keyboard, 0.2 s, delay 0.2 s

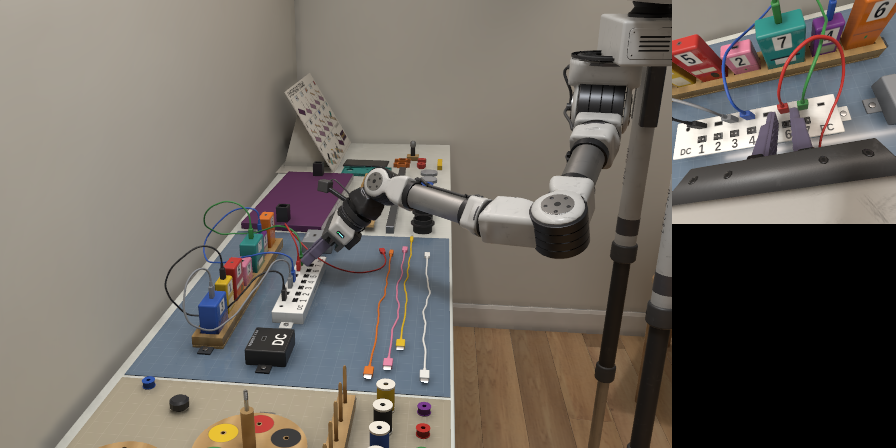R -66 563 1337, -69 71 11, 13 -2 99, 17. Base. Camera 1381, -1 34 94, 100 2 0

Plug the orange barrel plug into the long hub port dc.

> d19 r20 w1 i5 q5 l6
